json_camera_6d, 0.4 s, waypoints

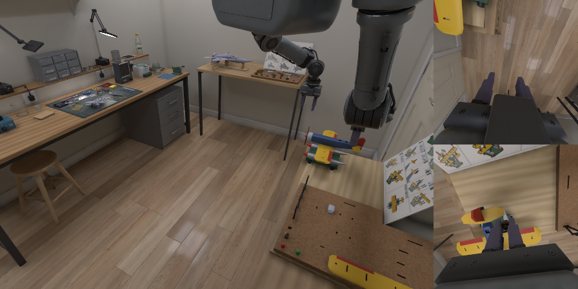R 576 -12 1020, 5 85 52, -53 46 -71, 16. L 491 -203 1317, -1 84 55, -87 -28 40, 48. Base. Camera 1534, 1 -84 -55
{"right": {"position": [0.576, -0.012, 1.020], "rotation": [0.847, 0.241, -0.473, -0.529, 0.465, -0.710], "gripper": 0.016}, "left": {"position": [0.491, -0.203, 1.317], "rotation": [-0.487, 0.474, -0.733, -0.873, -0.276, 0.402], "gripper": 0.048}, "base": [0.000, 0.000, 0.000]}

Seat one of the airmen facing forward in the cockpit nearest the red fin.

{"right": {"position": [0.583, -0.051, 1.061], "rotation": [0.875, 0.272, -0.402, -0.485, 0.470, -0.738], "gripper": 0.000}, "left": {"position": [0.491, -0.202, 1.317], "rotation": [-0.487, 0.473, -0.734, -0.873, -0.276, 0.402], "gripper": 0.048}, "base": [0.000, 0.000, 0.000]}
